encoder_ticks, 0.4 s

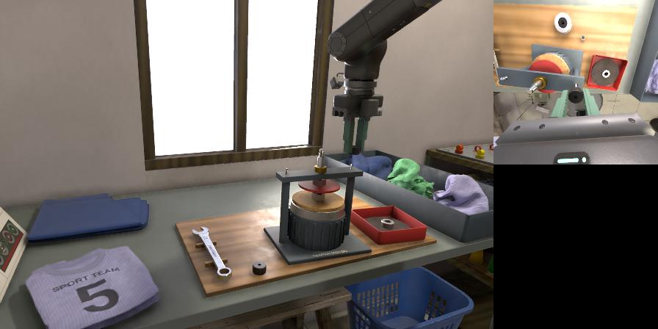R joints -11 35 86 0 59 -169, 550 28 248, -1 0 -100, 0 -100 0, 28. Torso joints 501. Base. Camera -19 618 423, 85 -45 -28, -47 -88 2
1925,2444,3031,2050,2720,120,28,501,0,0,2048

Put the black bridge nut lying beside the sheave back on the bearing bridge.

1925,2475,3051,2050,2669,120,1,501,0,0,2048
